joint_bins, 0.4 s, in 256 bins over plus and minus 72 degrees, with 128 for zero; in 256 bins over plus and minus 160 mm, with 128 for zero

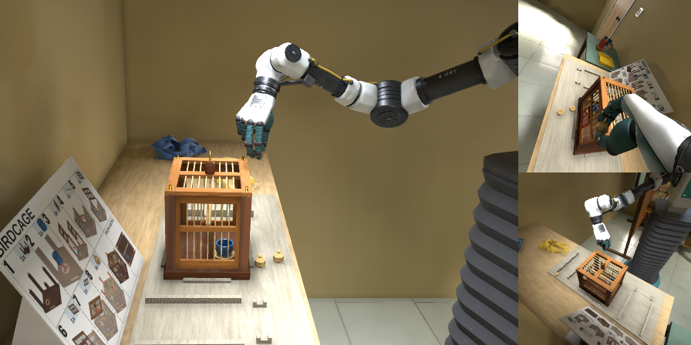R joints 32 49 80 73 -90 -45, 499 -470 258, 0 0 -100, 73 68 0, 18, tips 16 32 124, 24 65 125, 6 64 125, -10 43 56, -22 42 51. Torso joints 446. Base. Camera 981 560 621, -40 -85 -34, -91 41 5

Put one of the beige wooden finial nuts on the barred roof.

163 117 79 110 111 83 7 128 128 128 128 128 128 128 128 128 128 128 128 128 128 128 128 128 128 128
